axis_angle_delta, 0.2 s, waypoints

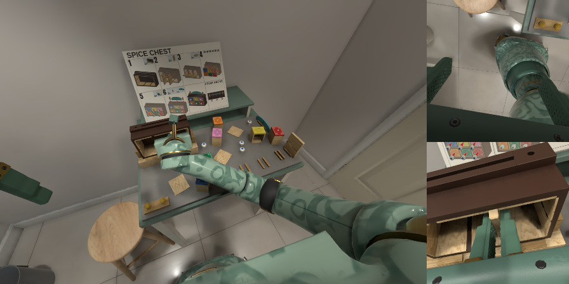R 566 28 950, 87 8 -48, 8 -100 0, 8. L 307 275 1125, 0 0 -100, 0 -100 0, 110. Base. Head -16 48. Camera 152 -21 1346, 64 -18 -74, -27 -96 0

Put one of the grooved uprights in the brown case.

right position: 1.0 0.1 0.0; rotation: 0.48 -0.63 0.62 0.1; gripper: 2.2
left position: 0.0 0.0 0.0
base: 0.0 0.1 0.0
head: 0.2 0.0
